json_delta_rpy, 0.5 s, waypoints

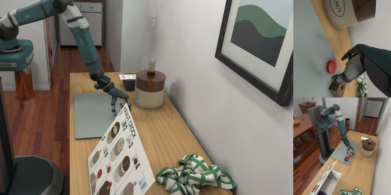R 620 -235 53, 8 -46 -88, 98 18 0, 39, tips 15 9 125, 15 84 125, 7 43 74. Base. Camera 463 -1438 775, 20 87 -46, 98 -18 8

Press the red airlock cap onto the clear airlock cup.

{"arm": {"position": {"x": 0.0, "y": 0.0, "z": -9.7}, "thumb": {"thumb_x": 0.2, "thumb_y": -0.4, "thumb_z": -0.3}, "middle": {"middle_x": 0.0, "middle_y": 0.1, "middle_z": -0.3}}, "base": {"forward": 0.1, "left": 0.0, "turn_left": 0.0}}
